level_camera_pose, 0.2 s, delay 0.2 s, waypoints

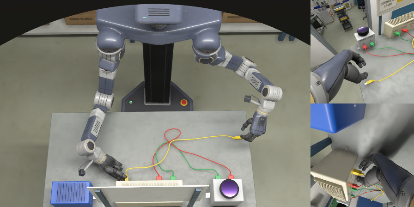R -146 1813 415, 88 13 -45, -12 99 5, 23, tips 15 28 125, 24 66 125, 6 66 125, -10 41 64, -21 39 59. L 409 1717 601, -37 93 1, 1 0 100, 21, tips 15 -29 124, 24 -65 125, 6 -65 125, -10 -40 66, -22 -39 60. Base. Camera 1866, 0 92 40, 100 0 0
R464953354588513455488599505023t500500500i500500500m500500500r500500500l500500500 L602929400463593501501500600021t500500500i500500500m500500500r500500500l500500500 B500500500

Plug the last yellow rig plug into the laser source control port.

R458947362588513455488599506021t500501499m500499500r500499502 Li500499500l500500499
